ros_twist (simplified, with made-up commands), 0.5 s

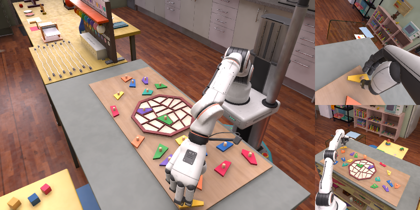R 770 446 64, 0 -1 -100, 88 47 0, 25, tips 21 43 177, 33 89 178, 9 89 178, -14 57 94, -30 56 85. Base. Camera 1097 796 797, -41 -69 -60, -85 52 -1

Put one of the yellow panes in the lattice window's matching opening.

twist: {linear: {x: 0.000, y: -0.003, z: -0.001}, angular: {x: 0.00, y: 0.00, z: 0.00}}
gripper: {position: 0.025}
thumb: {thumb_x: 0.000, thumb_y: 0.000, thumb_z: 0.000}
index: {index_x: 0.000, index_y: 0.000, index_z: 0.000}
middle: {middle_x: 0.000, middle_y: 0.000, middle_z: 0.000}
ring: {ring_x: 0.000, ring_y: 0.000, ring_z: 0.000}
little: {little_x: 0.000, little_y: 0.000, little_z: 0.000}
cmd_vel: {linear: {x: 0.000, y: 0.000}, angular: {z: 0.000}}
